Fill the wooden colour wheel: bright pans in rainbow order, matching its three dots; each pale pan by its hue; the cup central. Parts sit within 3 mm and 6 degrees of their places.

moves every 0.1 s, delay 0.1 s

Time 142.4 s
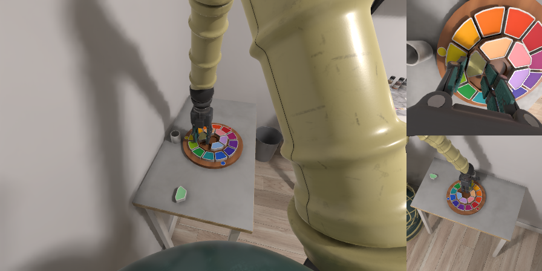C545 R499639387500600500598500480042e511479325

R499495500
R499488500
R498485495499500500500
R497489486498500500500
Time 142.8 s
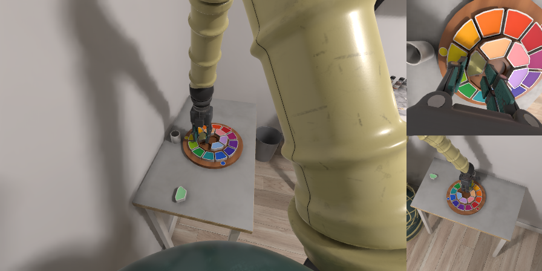C545 R499636387500600500598500480041e511478323

R493494474496500501506
R488496462493499501500
R486497452492499502500
R484498446491499502500
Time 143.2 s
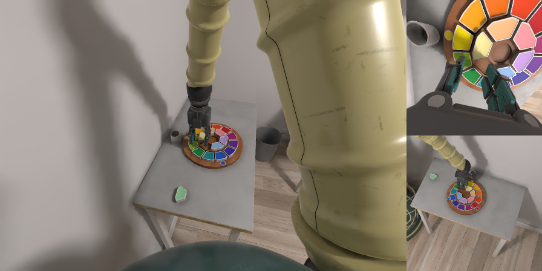C545 R496633377499600494598500481047e512474318

R484499444490499502500
R484501443489499502500
R484502443490499502500
R484504443490499502500e501498495
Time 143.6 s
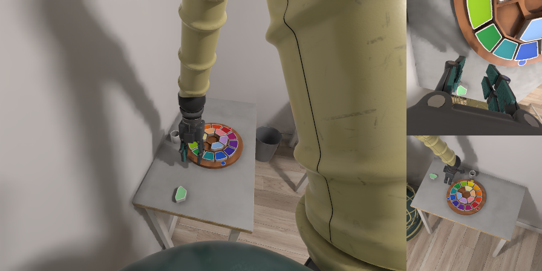C545 R489633353497598481598500482047e513470312

R484505446490500502500e501500499
R486505453491500502500e502502504
R489505464492499502500
R493505475
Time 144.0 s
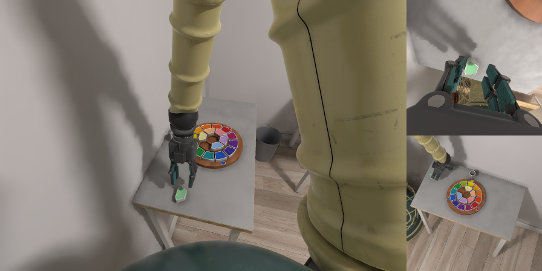C545 R483634330495595469599499483047e513469311

R496504485497500501500
R498502493
R499501497
R499500499499500500500
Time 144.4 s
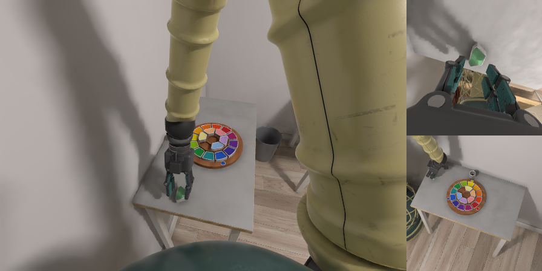C545 R481636323494593464599500483047e513470313

hold
R500500500
hold
hold
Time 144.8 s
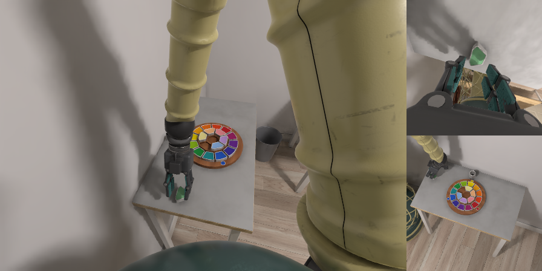C545 R481636323494593463599500483047e513470313

hold
R500505500
R501511500
R501514500
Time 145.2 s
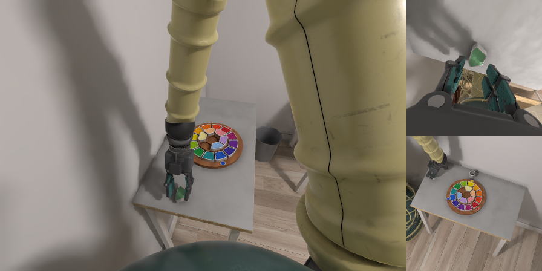C545 R481638323494593463599500483047e513471314

R500513500
R500508500
R500503500500500500478
R500501500
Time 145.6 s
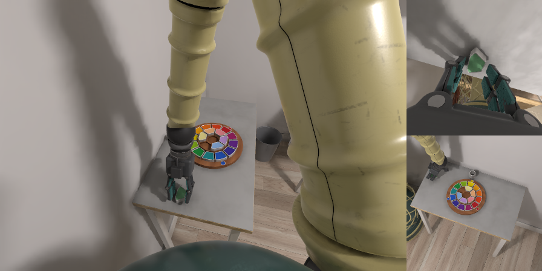C545 R481642323494593463599500483047e512474319

hold
hold
R500499500
R499490500
R500480501500499500490
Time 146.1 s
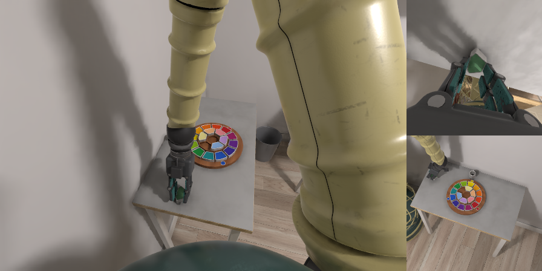C545 R481642323494593463599500483033e512474319

R503472507500495500500
R507471516500491500500
R512478528500486500500
R516487537500481500500
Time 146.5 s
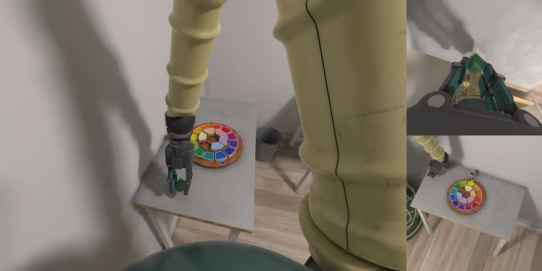C545 R482632327496593463600500490033e515468311

R519495544499477499500
R521499547500475499500
R521501548500475499500
R521501548500475500500
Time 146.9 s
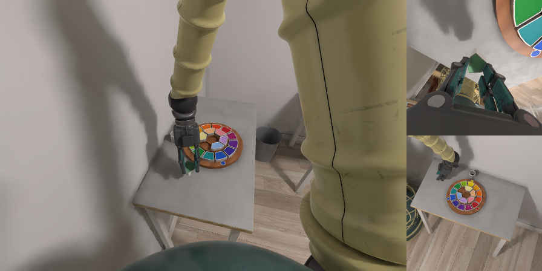C545 R490628344508593463598500522033e518470316

R521501549501475500500
R521501548501475500500
R519502543501477499500
R515503537501480499500
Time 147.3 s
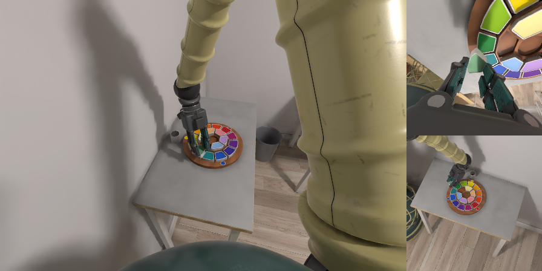C545 R499628365520593468583501556033e521475325

R511503527501485499500
R507503518500490500500
R504503509500495500500
R502503504
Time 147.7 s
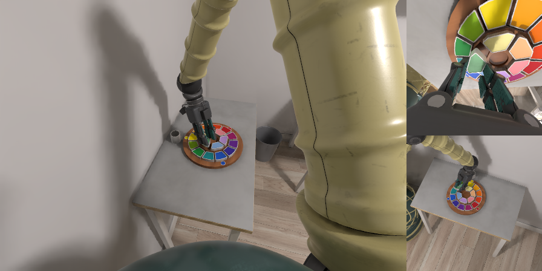C545 R504629378527593474568500573033e523479330

R500502501501499500500
hold
hold
hold
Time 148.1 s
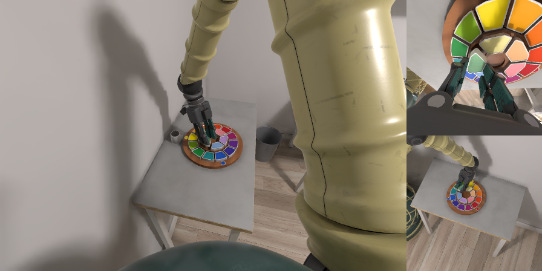C545 R505630379528593475567499574033e522479331

hold
R500502499
R500505498
R500508499
R500509500
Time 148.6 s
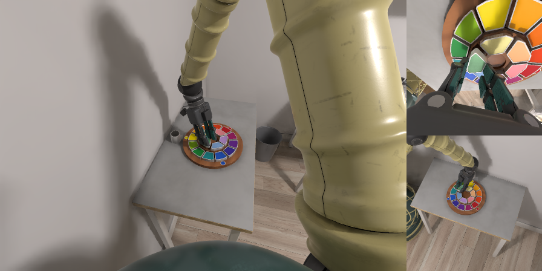C545 R505632378528593475567500574033e522480331

R500510500
R500509499
R500506499
R500503500
